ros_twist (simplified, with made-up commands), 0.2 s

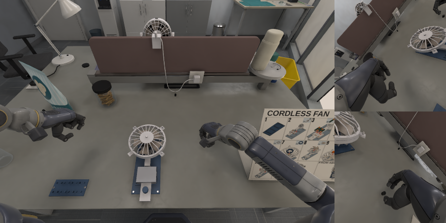R 451 -176 45, 0 0 -100, 96 28 0, 28, tips 15 25 124, 24 68 125, 6 69 125, -10 40 66, -22 39 60. L 409 338 173, 1 0 -100, -90 43 0, 9, tips 18 -30 106, 18 -65 108, 7 -43 74, -10 -40 66, -21 -39 60. Base. Head 0 48. Camera 111 1 622, 67 0 -74, 0 -100 0

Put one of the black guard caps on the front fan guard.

right_twist: {linear: {x: -0.001, y: 0.000, z: -0.077}, angular: {x: 0.00, y: 0.00, z: 0.00}}
right_gripper: {position: 0.028}
right_thumb: {thumb_x: 0.000, thumb_y: 0.000, thumb_z: 0.000}
right_index: {index_x: 0.000, index_y: 0.000, index_z: 0.000}
right_middle: {middle_x: 0.000, middle_y: 0.000, middle_z: 0.000}
right_ring: {ring_x: 0.000, ring_y: 0.000, ring_z: 0.000}
right_little: {little_x: 0.000, little_y: 0.000, little_z: 0.000}
left_twist: {linear: {x: 0.000, y: 0.000, z: 0.000}, angular: {x: 0.00, y: 0.00, z: 0.00}}
left_gripper: {position: 0.010}
left_thumb: {thumb_x: 0.000, thumb_y: 0.000, thumb_z: 0.000}
left_index: {index_x: 0.000, index_y: 0.000, index_z: 0.000}
left_middle: {middle_x: 0.000, middle_y: 0.000, middle_z: 0.000}
left_ring: {ring_x: 0.000, ring_y: 0.000, ring_z: 0.000}
left_little: {little_x: 0.000, little_y: 0.000, little_z: 0.000}
cmd_vel: {linear: {x: 0.000, y: 0.000}, angular: {z: 0.00}}
head: {pan: 0.00, tilt: 0.00}
